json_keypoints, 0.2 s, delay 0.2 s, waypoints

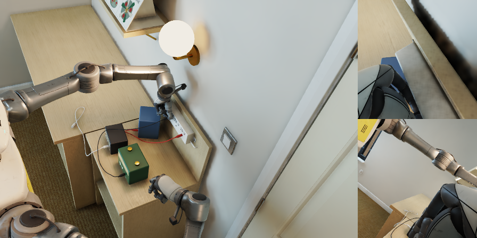R 521 -162 1015, -17 47 -87, -14 86 49, 0, tips 22 48 87, 19 51 134, 6 47 80, -11 43 71. L 805 170 973, 7 -50 -86, -3 -87 50, 0, tips 18 -41 122, 19 -61 123, 7 -48 68, -11 -46 60. Base. Camera 124 -706 2153, 45 52 -73, 83 -54 13
{"right": {"points": [541.7, -217.5, 1119.6, 522.2, -170.3, 1010.5, 519.3, -153.1, 1020.3], "thumb": [22.5, 47.8, 86.9], "index": [18.6, 51.5, 134.4], "middle": [6.4, 47.2, 80.0], "ring": [-11.0, 43.2, 71.4]}, "left": {"points": [795.8, 229.4, 1076.2, 804.3, 160.9, 977.6, 804.9, 178.3, 967.6], "thumb": [18.1, -40.8, 121.7], "index": [19.3, -61.4, 122.6], "middle": [7.2, -48.5, 67.6], "ring": [-11.0, -46.4, 59.9]}, "base": [0.0, 0.0, 0.000]}

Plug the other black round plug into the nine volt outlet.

{"right": {"points": [541.3, -216.8, 1119.9, 521.9, -169.6, 1010.8, 519.0, -152.4, 1020.6], "thumb": [23.0, 48.3, 86.8], "index": [18.5, 51.4, 134.8], "ring": [-11.0, 43.2, 71.3]}, "left": {"points": [792.6, 228.1, 1076.6, 801.5, 159.9, 977.8, 802.1, 178.1, 967.4], "thumb": [17.8, -38.2, 121.8], "index": [19.5, -63.4, 123.0], "middle": [7.2, -47.7, 68.2], "ring": [-10.9, -45.6, 60.6]}, "base": [0.1, 0.0, -0.001]}
